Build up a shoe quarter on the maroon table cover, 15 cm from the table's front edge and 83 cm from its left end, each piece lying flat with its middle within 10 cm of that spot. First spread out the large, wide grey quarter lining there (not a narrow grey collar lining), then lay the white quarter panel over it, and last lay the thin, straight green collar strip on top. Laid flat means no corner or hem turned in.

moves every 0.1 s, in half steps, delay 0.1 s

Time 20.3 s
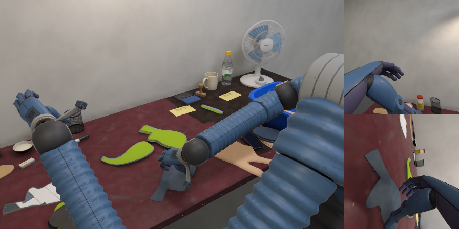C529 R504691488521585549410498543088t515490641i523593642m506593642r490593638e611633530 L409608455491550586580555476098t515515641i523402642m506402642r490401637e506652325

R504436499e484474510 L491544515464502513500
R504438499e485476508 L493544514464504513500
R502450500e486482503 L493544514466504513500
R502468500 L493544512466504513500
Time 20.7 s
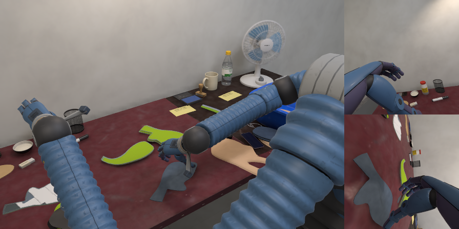C529 R504679488521585549409498542088t515490641i523593642m506593642r490593638e610628533 L406620457487570570574554460098t515515641i523402642m506402642r490401637e499644321

L493546514464502513500
L493544514464502513500
L493546514464504513500
L493548514466504513500
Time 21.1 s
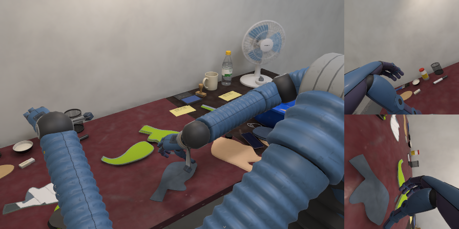C529 R504676488521585549410498543088t515490641i523593642m506593642r490593638e609627534 L404631459481584551568548445098t515515641i523402642m506402642r490401637e492636321

L493548514466504513500
L495550514464502513500
L493550514465502515500
L494554516466504513500
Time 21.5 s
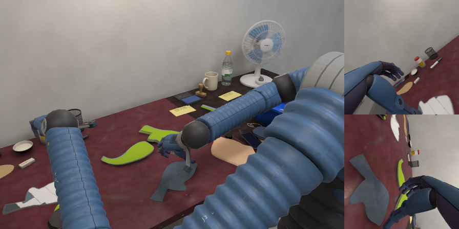C529 R504676488521585549410498543088t515490641i523593642m506593642r490593638e609627534 L401643461474592528563538432098t515515641i523402642m506402642r490401637e485630324

L492554517466504513500
L492558517466504513500
L494562516466504513500
L492566517466502513500
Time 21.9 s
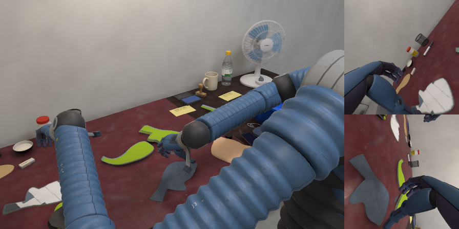C529 R504676488521585549410498543088t515490641i523593642m506593642r490593638e609627534 L398656463466594505558525422098t515515641i523402642m506402642r490401637e480629331

L492566517466502513500
L494564516470504512500
L493560514474504511500
L494550510480502509500
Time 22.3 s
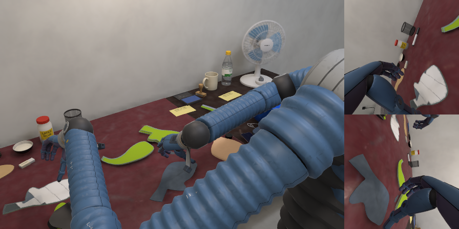C529 R504676488521585549410498543088t515490641i523593642m506593642r490593638e609627533 L395671466458589484554511417098t515515641i523402642m506402642r490401637e478632341

L496538507485502506500
L499518504
L502504501498500500500
hold
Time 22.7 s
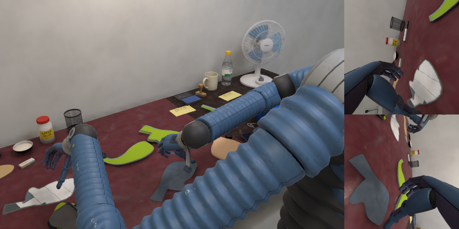C529 R504676488521585549410498543088t515490641i523593642m506593642r490593638e609627533 L394680467454585474553503415098t515515641i523402642m506402642r490401637e478635347

hold
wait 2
L504492499
hold
L504492499
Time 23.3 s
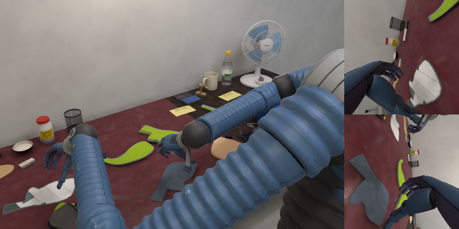C529 R504676488521585549410498543088t515490641i523593642m506593642r490593638e609627533 L394679467454585474553503415098t515515641i523402642m506402642r490401637e478635347

hold
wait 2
R503496503500502500500
R505498513499506502500
R508504531496512507500e512502507
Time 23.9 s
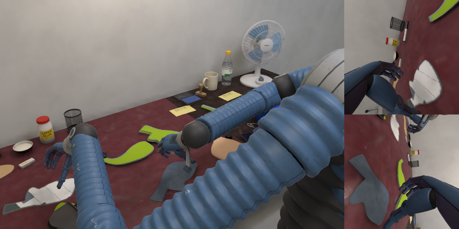C529 R504676488521585549410498543088t515490641i523593642m506593642r490593638e609627533 L394679467454585474553503415098t515515641i523402642m506402642r490401637e478635347

R509510553495520512500e521500517
R513512575492528517500e531500523
R518516595491536521500e542504528
R525516613490544527500e552502534
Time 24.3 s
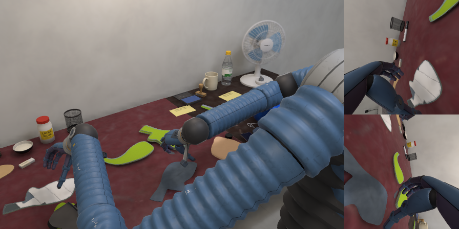C529 R506678498521588542417494555088t515490641i523593642m506593642r490593638e615627538 L394679467454585474553503415098t515515641i523402642m506402642r490401637e478635347

R533518630491550531500e559500539
R539516647492554533500e569498542
R549514659493558537500e575496543
R559512667495560538500e581496541
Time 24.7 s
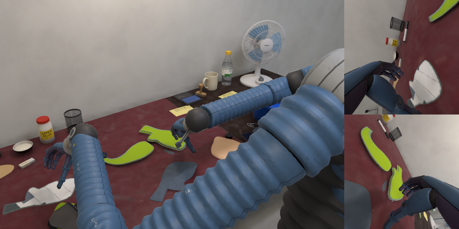C529 R511683525514595529444483581088t515490641i523593642m506593642r490593638e628627547 L394679467454585474553503415098t515515641i523402642m506402642r490401637e478635347

R569508672498562542500e585492540
R577502674500562541500e586490536
R585496672503560543500e585488534
R590492667506558542500e582486529
